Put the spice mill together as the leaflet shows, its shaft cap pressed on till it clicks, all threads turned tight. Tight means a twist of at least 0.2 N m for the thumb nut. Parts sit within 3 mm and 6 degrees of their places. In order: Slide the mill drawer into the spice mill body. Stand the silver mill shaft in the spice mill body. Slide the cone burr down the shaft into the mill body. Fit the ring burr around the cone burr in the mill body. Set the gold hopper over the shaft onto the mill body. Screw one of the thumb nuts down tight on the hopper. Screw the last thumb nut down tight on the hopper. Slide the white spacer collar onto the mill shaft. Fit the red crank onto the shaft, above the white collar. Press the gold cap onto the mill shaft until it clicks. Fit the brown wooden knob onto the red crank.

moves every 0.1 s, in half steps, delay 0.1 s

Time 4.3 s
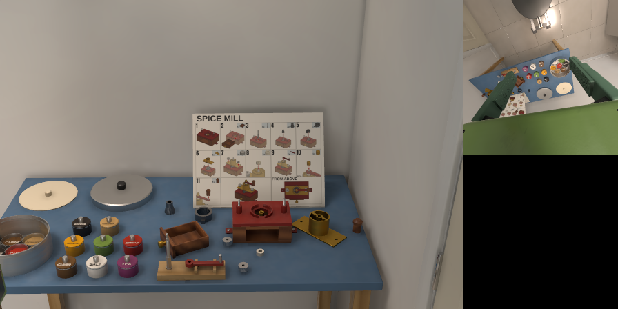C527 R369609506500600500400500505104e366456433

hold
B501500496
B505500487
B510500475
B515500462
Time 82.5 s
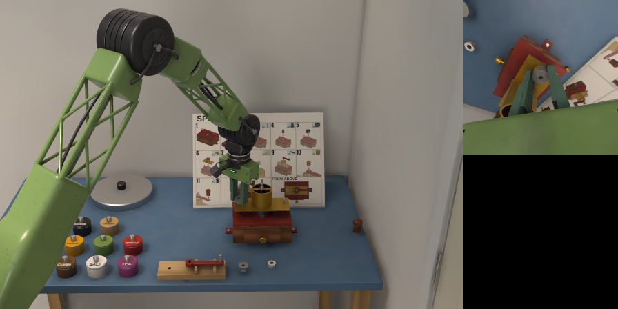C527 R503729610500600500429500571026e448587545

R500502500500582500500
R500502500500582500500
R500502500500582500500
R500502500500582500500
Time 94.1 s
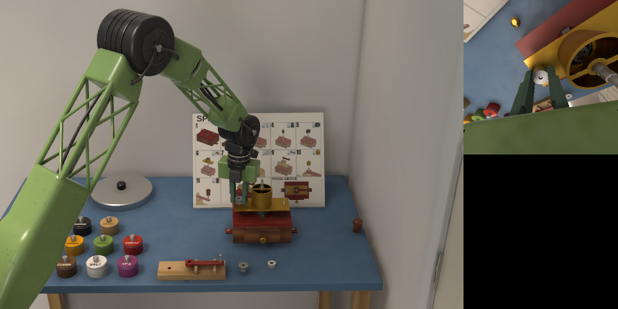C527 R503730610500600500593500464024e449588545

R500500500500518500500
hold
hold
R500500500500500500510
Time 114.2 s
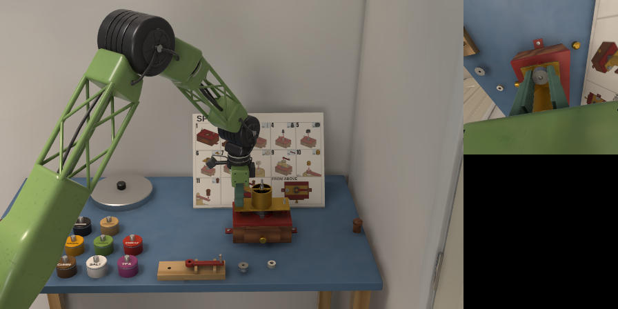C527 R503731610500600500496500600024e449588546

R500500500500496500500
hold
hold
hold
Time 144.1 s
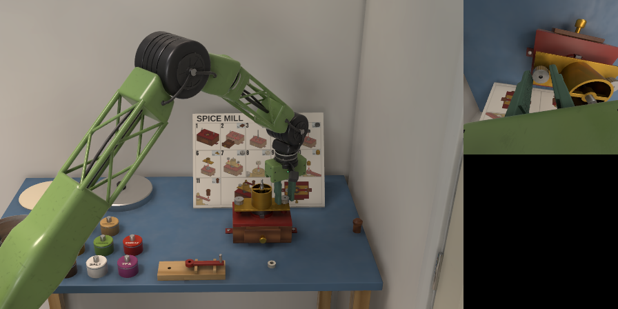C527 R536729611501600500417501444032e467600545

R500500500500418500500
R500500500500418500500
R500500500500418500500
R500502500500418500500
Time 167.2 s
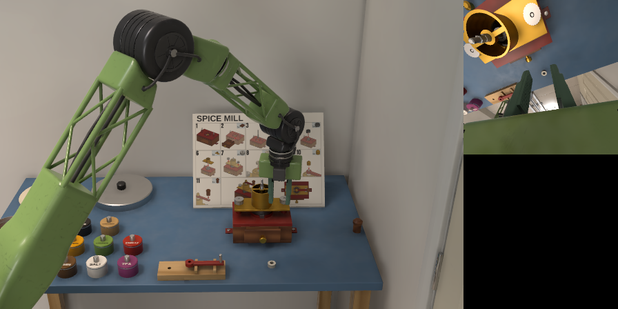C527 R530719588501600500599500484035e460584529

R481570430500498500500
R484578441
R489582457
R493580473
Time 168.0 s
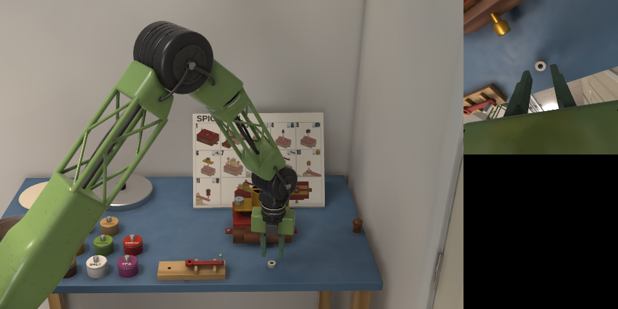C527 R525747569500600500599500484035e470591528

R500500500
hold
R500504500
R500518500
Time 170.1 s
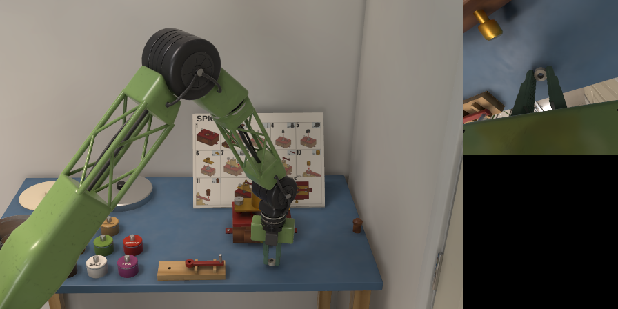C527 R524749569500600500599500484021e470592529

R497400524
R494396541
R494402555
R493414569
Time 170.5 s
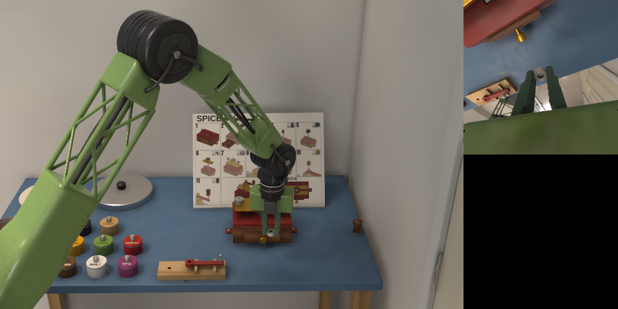C527 R524730576500600500599500484021e462584526

R490422579
R487430590
R488440594
R490448592
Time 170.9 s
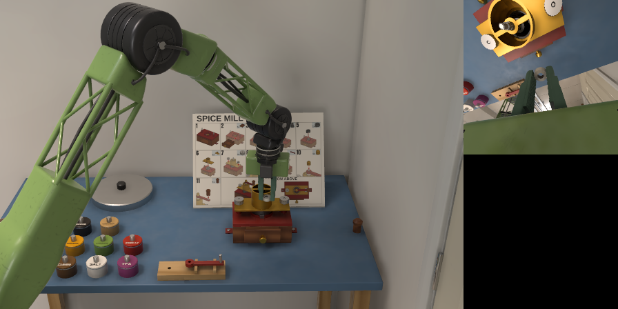C527 R521714593500600500599500484021e454581529

R491458585
R493480565
R494502541
R498506518
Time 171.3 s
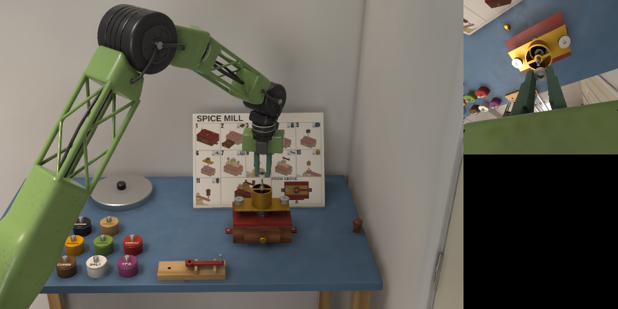C527 R519707609500600500599500484021e451583537

hold
R500500500
hold
R500504500
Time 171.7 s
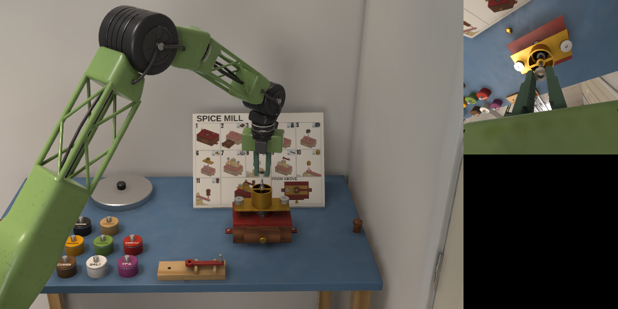C527 R519707610500600500599500484021e451584538

R500516498
R500530498
R500536500
R500532500
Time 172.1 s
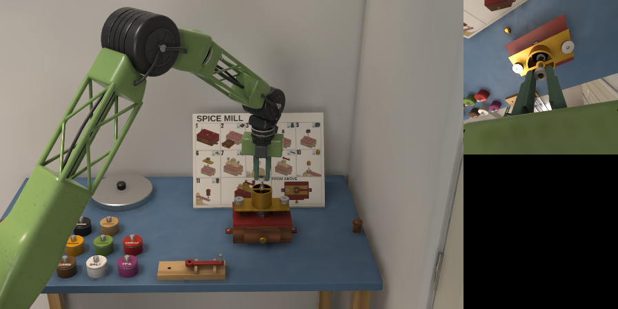C527 R519712610500600500599500484021e452585539

R500518500
R500506500
hold
hold
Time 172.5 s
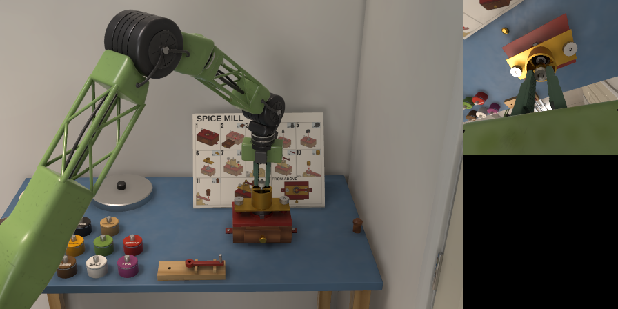C527 R519715610500600500599500484021e453587540

hold
R500504500
R500508500
R500510500
R500510500
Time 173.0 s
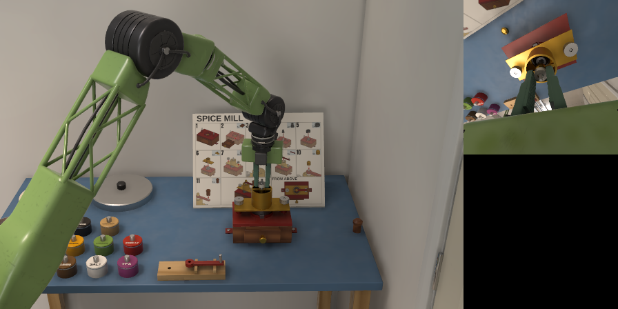C527 R519716610500600500599500484021e454587541

R500510500
R500510500
hold
hold
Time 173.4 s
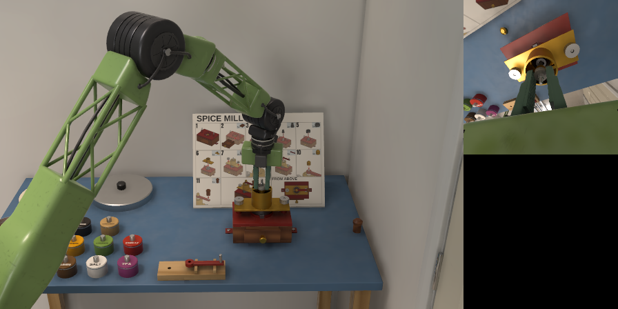C527 R519718610500600500599500484021e454588541

hold
R500502500500500500510
hold
R500500500
hold
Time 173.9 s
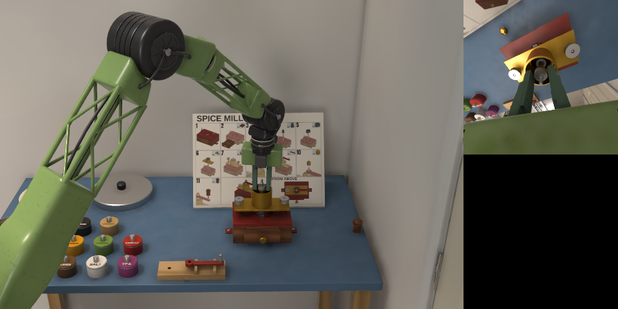C527 R519718610500600500599500484031e454588541

hold
hold
R500472500500500500505
R498444496500496500500
R478438478500480500500
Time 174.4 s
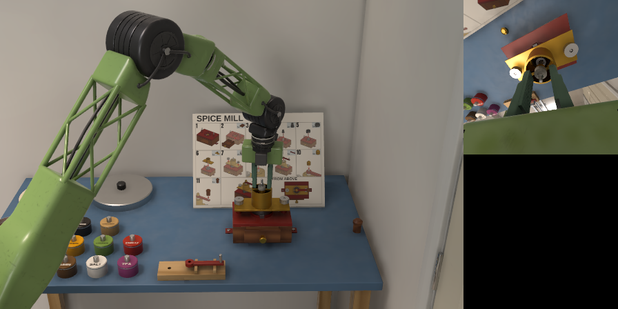C527 R519715610500600500599500484035e454588541

R458458460500460500500
R442494446500442500500
R435524438500434500500
R433542435498430500500
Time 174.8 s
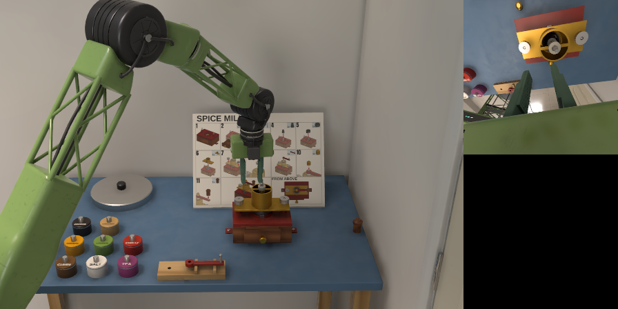C527 R508710599500600500597500523036e445577532

R431542433500430500500
R431542433500430500500
R431544433498430500500
R431544435498430500500
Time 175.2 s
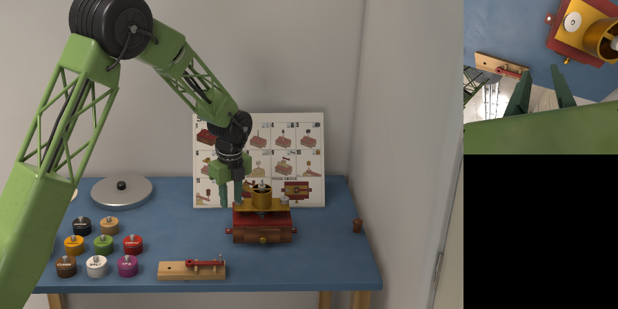C527 R493719585501600500573499568036e439572527

R431544433498430502500
R431544433500430502500
R433542435500432500500
R435542438500436500500
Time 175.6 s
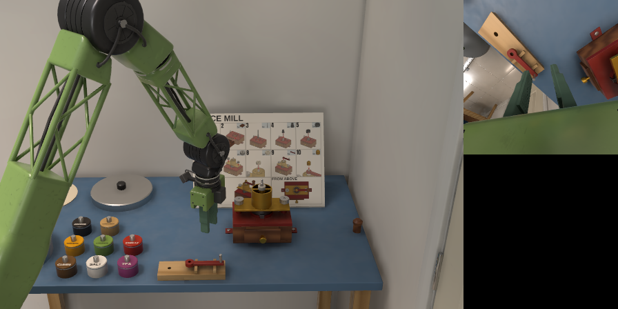C527 R480728573500600501536499593036e436570524

R442542446498442500500
R458538460498458502500
R475532476498474502500
R491520491
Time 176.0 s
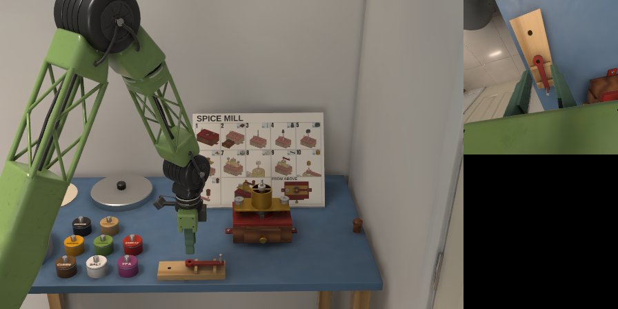C527 R469737562500600500498500600036e436569525

R496508498500498500500
hold
R500500500500500500500
R502502500
R500516500500502500500
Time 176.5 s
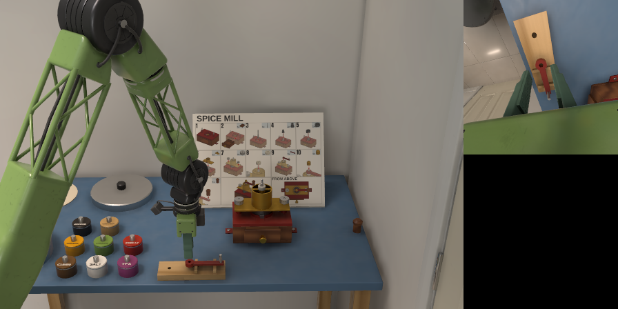C527 R469738562500600500497500600036e436570525

R500530502500504500500
R500538502500504500500
R500538500
R500532500
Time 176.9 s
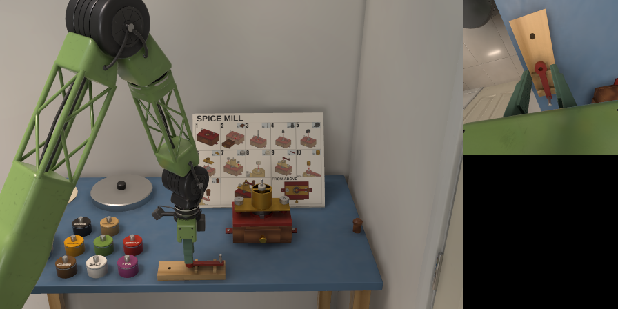C527 R469744562500600500499500600036e441574530

R500522500
R500512500
hold
hold
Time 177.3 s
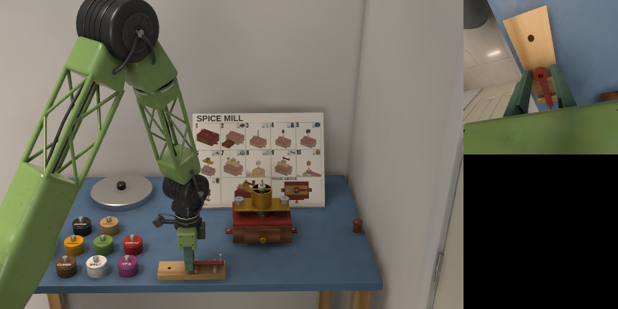C527 R469748562500600500499500600036e443576533

hold
R500500500500500500464
hold
hold
hold
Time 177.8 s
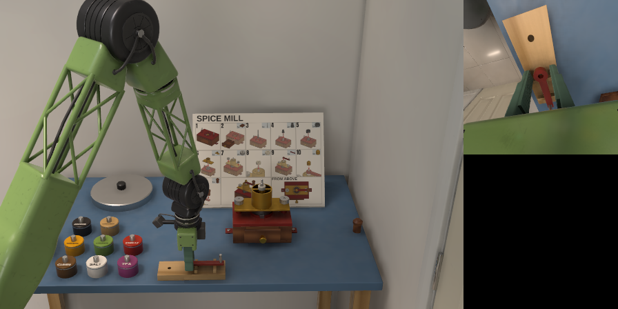C527 R469748562500600500499500600024e443576532

hold
hold
hold
hold
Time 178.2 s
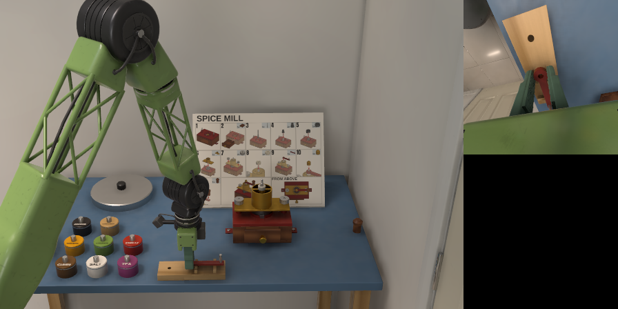C527 R469748562500600500499500600023e443576532

R509472507
R520444518
R540428536
R558430554
R569434565
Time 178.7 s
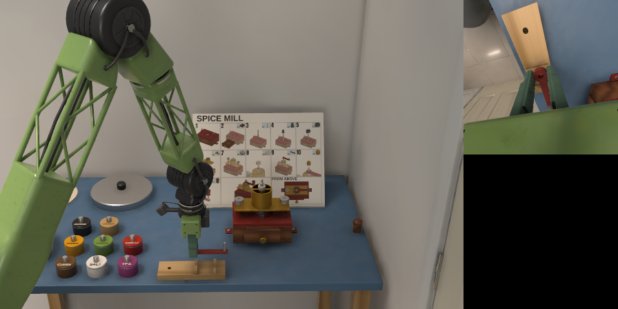C527 R473739566500600500499500600023e439572528

R572440569
R574446571
R574446571
R574446571
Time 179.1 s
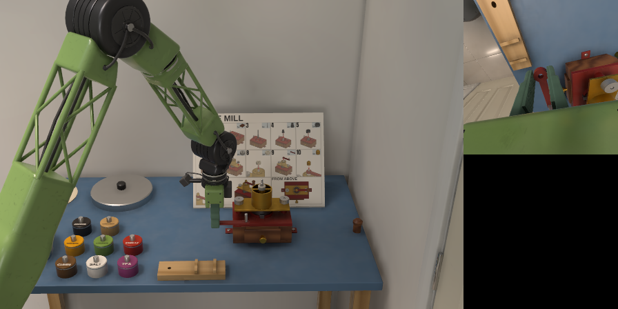C527 R488726580499600500499500600023e439572527

R574448571
R576448570
R576450570
R572454569
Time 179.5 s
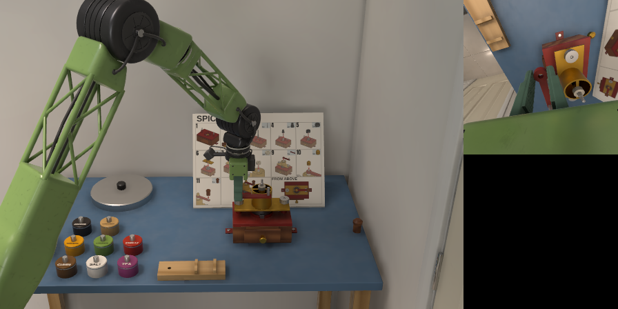C527 R504714595500600500499500600023e444576531

R565464564
R549484547
R531504529
R514508515
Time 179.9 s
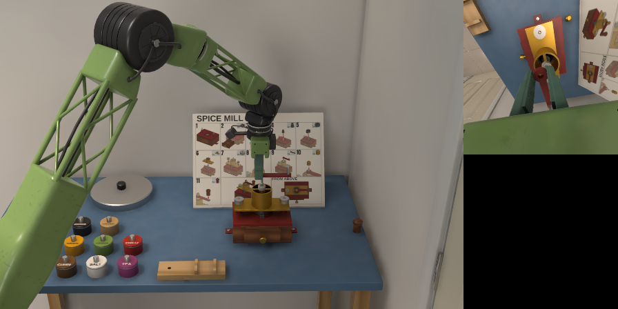C527 R517707608499600500499500600023e450583537

hold
R500500500
hold
hold
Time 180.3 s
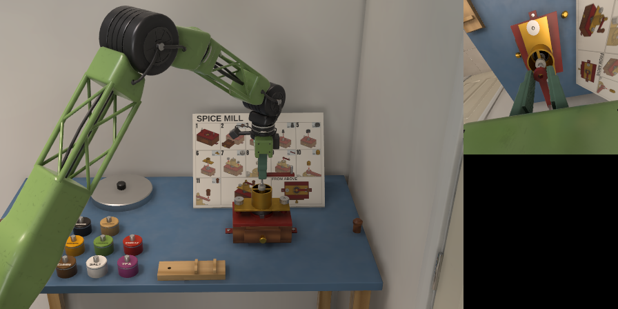C527 R519708610500600500499500600023e451585538

R500510498500502500500
R500520498
R500524500
R500520500
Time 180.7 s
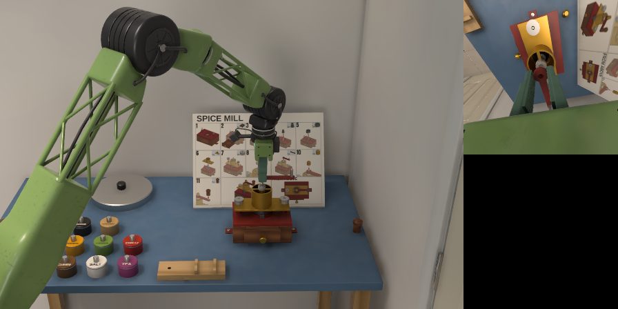C527 R519711610500600500500500600023e453586539

R500512500
hold
hold
hold
hold
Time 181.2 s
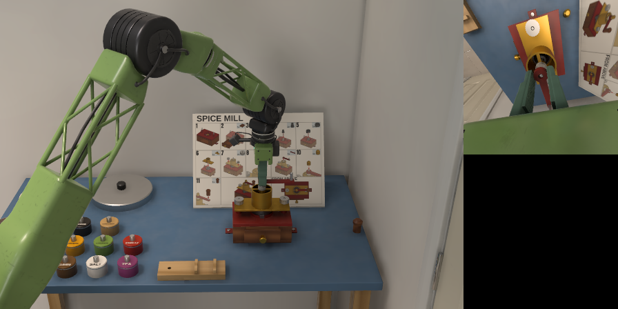C527 R519713610500600500500500600023e453586540

R500500500
R500504500
R500508500
R500510500
R500510500
R500510500
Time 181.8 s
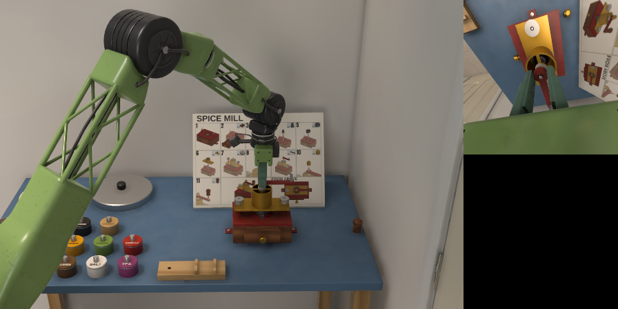C527 R519714610500600500500500600023e453587540

R500506500
hold
hold
R500502500500500500510
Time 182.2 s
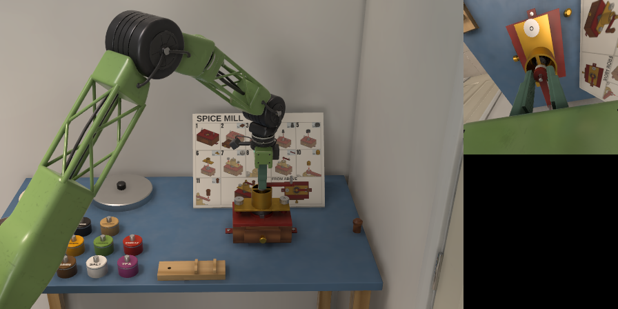C527 R519716610500600500500500600023e454587541

hold
hold
hold
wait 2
R500472500
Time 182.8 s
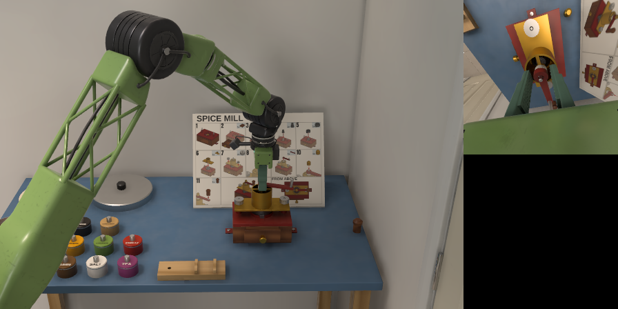C527 R519716610500600500500500600033e454588541

R498446502500498500500
R486438516500480498500
R475454533500458500500
R464486544500444500500
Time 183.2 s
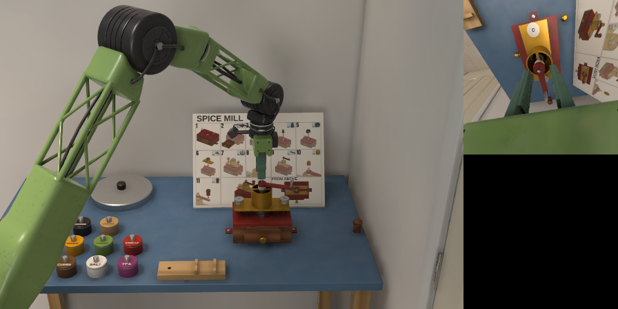C527 R517706612500600500490500599033e451584539

R463516548500438500500
R459540553500434500500
R461552550500434500500
R461566548500438500500
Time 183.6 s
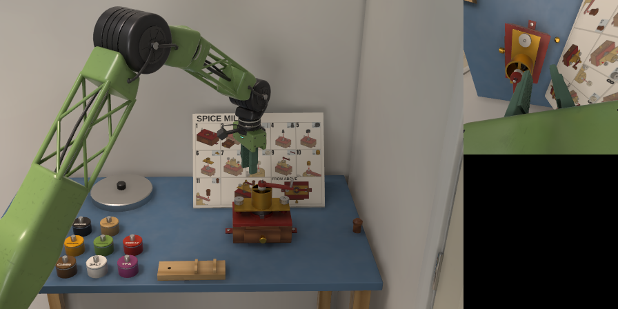C527 R509710623500600500446500584033e447586545

R463580546500442500500
R470594539500452500500
R479596526500464500500
R486594518500478500500
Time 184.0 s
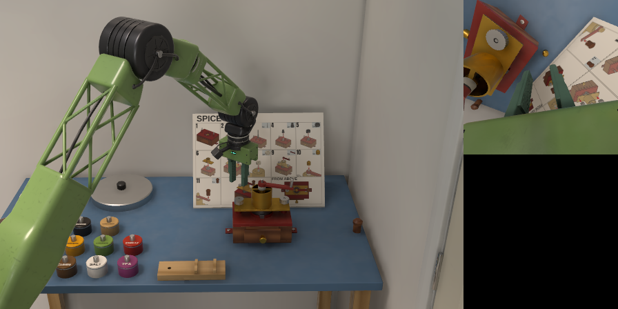C527 R502730632500600500417500555033e448597558

R493586509500488500500
R498566504502494500500
R500546500
R498522500
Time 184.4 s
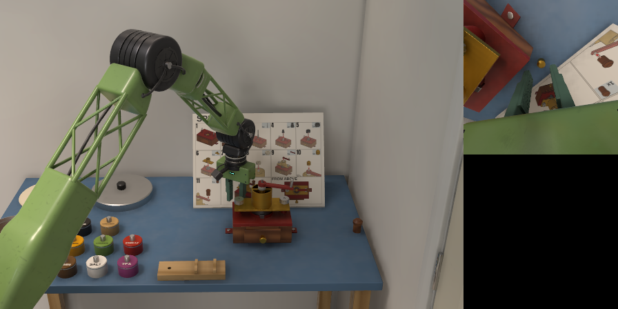C527 R501745633500600500413500550033e451604564

hold
R500500500
hold
R500504500
R500522500
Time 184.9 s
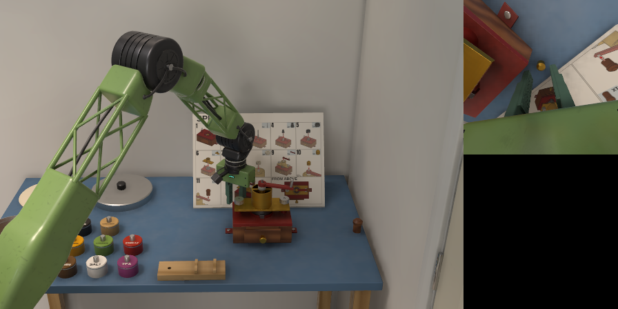C527 R501746633500600500414500550033e451604564

R500540500
R500544500
R500532500
R500518500
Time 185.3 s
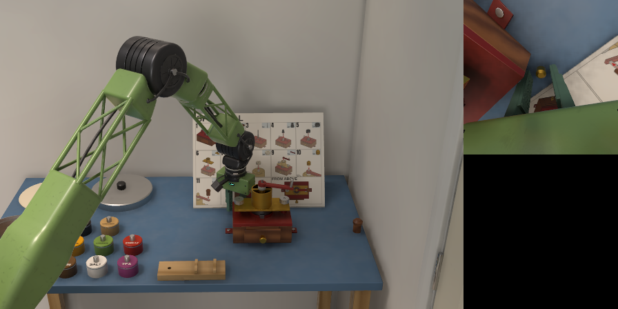C527 R500754633500600500414500550033e453608566

hold
hold
hold
R500500500500500500467
hold
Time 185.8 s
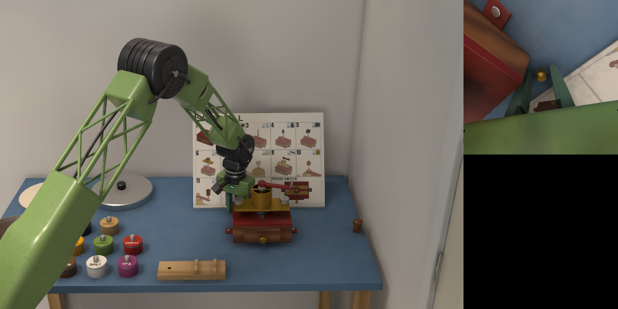C527 R501755633500600500414500550033e453609567

hold
hold
hold
hold
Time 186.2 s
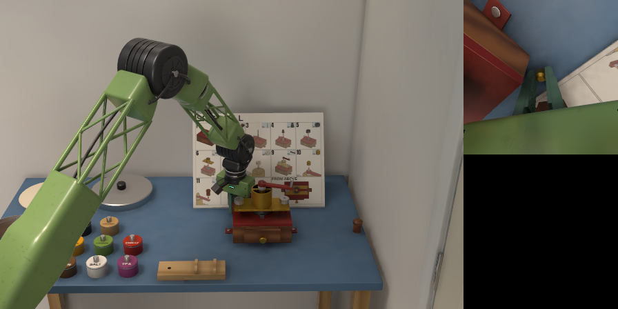C527 R500755633500600500414500550017e453609567

hold
hold
R502470500500498500500
R504438498500494500500
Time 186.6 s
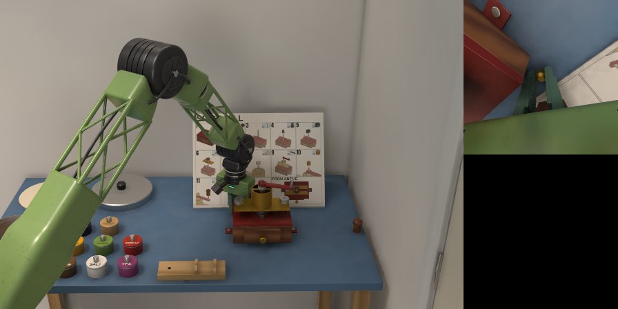C527 R501753633500600500413500550017e453608566

R507410489500484500500
R514400482500470500500
R521394472498454500500
R524398465498444500500
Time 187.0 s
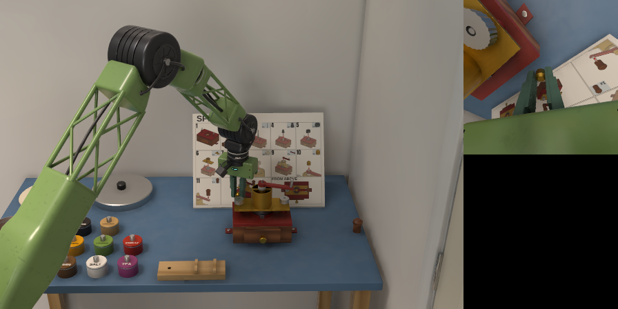C527 R503735631500600501406500535017e450600560

R528410463500436500500
R532416460500432500500
R534422458498430500500
R534428460498428500500
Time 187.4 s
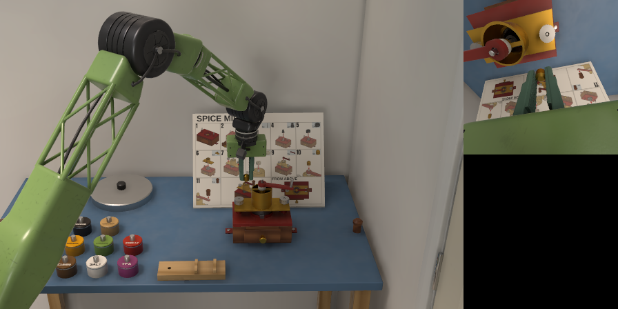C527 R510714621500600500402500482017e448588546

R534436458500428500500
R532444460500430500500
R530466461500434500500
R527492467500442500500
